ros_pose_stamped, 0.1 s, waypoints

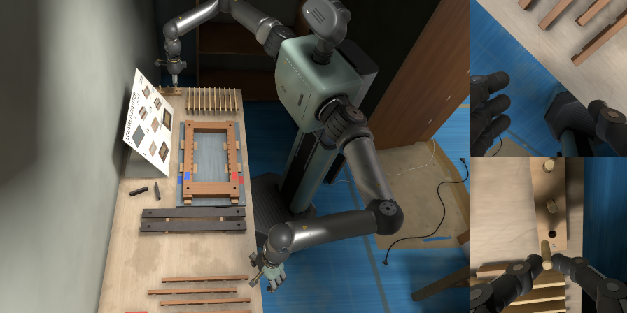R 431 -563 90, -3 -7 -100, -34 -94 8, 4, tips 0 -13 144, 23 90 140, 0 9 146, -23 89 140. L 454 504 136, 0 -1 -100, 36 -93 0, 72, tips 0 46 145, 23 -44 147, 0 -44 146, -23 -44 147. Base. Camera 778 745 1289, -30 -51 -81, -91 40 9
right_pose: {position: {x: 0.4307, y: -0.5632, z: 0.0900}, orientation: {x: 0.984, y: -0.174, z: -0.007, w: 0.038}}
right_gripper: {position: 0.0041}
right_thumb: {thumb_x: 0.0000, thumb_y: -0.0131, thumb_z: 0.1441}
right_index: {index_x: 0.0230, index_y: 0.0896, index_z: 0.1396}
right_middle: {middle_x: 0.0000, middle_y: 0.0087, middle_z: 0.1461}
right_ring: {ring_x: -0.0230, ring_y: 0.0891, ring_z: 0.1399}
left_pose: {position: {x: 0.4537, y: 0.5037, z: 0.1361}, orientation: {x: 0.983, y: 0.185, z: -0.002, w: 0.002}}
left_gripper: {position: 0.0723}
left_thumb: {thumb_x: 0.0000, thumb_y: 0.0464, thumb_z: 0.1448}
left_index: {index_x: 0.0230, index_y: -0.0439, index_z: 0.1467}
left_middle: {middle_x: 0.0000, middle_y: -0.0435, middle_z: 0.1465}
left_ring: {ring_x: -0.0230, ring_y: -0.0442, ring_z: 0.1467}
base: {forward: 0.0000, left: 0.0000, turn_left: 0.000}

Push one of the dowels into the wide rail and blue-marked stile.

right_pose: {position: {x: 0.4464, y: -0.4983, z: 0.1182}, orientation: {x: 0.983, y: -0.181, z: -0.008, w: 0.035}}
right_gripper: {position: 0.0000}
right_thumb: {thumb_x: 0.0000, thumb_y: -0.0018, thumb_z: 0.1397}
right_index: {index_x: 0.0230, index_y: 0.0888, index_z: 0.1400}
right_middle: {middle_x: 0.0000, middle_y: -0.0084, middle_z: 0.1376}
right_ring: {ring_x: -0.0230, ring_y: 0.0880, ring_z: 0.1406}
left_pose: {position: {x: 0.4538, y: 0.5037, z: 0.1360}, orientation: {x: 0.984, y: 0.179, z: 0.000, w: 0.005}}
left_gripper: {position: 0.0732}
left_thumb: {thumb_x: 0.0000, thumb_y: 0.0469, thumb_z: 0.1448}
left_index: {index_x: 0.0230, index_y: -0.0446, index_z: 0.1466}
left_middle: {middle_x: 0.0000, middle_y: -0.0439, middle_z: 0.1465}
left_ring: {ring_x: -0.0230, ring_y: -0.0453, ring_z: 0.1466}
base: {forward: 0.0001, left: 0.0000, turn_left: 0.000}
